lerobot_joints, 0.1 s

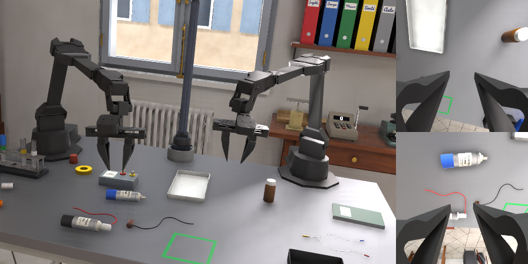R joints 41 26 72 -4 73 42, 456 -144 130, 16 5 -99, -1 100 5, 34. L joints 43 14 86 2 78 44, 371 169 153, 1 -5 -100, -1 100 -5, 38. Camera 1418 67 527, -96 -1 -28, -3 100 9
{"right_j1.pos": 40.9, "right_j2.pos": 25.7, "right_j3.pos": 72.2, "right_j4.pos": -3.8, "right_j5.pos": 73.1, "right_j6.pos": 41.6, "right_grip.pos": 52, "left_j1.pos": 43.3, "left_j2.pos": 13.5, "left_j3.pos": 85.9, "left_j4.pos": 1.8, "left_j5.pos": 78.2, "left_j6.pos": 43.7, "left_grip.pos": 58}

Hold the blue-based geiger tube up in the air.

{"right_j1.pos": 41.4, "right_j2.pos": 33.1, "right_j3.pos": 65.0, "right_j4.pos": -4.9, "right_j5.pos": 70.0, "right_j6.pos": 43.8, "right_grip.pos": 52, "left_j1.pos": 39.0, "left_j2.pos": 10.5, "left_j3.pos": 93.0, "left_j4.pos": 2.9, "left_j5.pos": 73.4, "left_j6.pos": 40.0, "left_grip.pos": 52}
